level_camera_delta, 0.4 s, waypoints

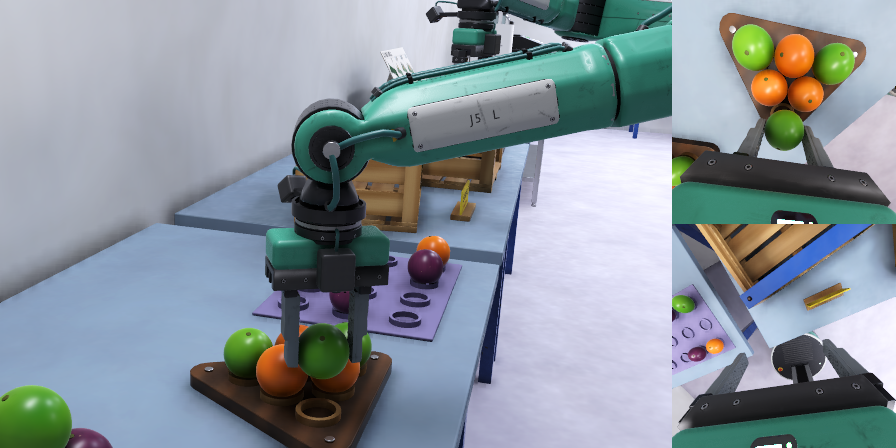R 257 149 1486, 0 100 0, 49 0 87, 110. L 2 327 717, 0 100 0, 97 0 25, 53. Camera 415, 1 27 96, 100 -4 0

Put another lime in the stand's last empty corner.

R501500500500500500500 L500508500500500500497
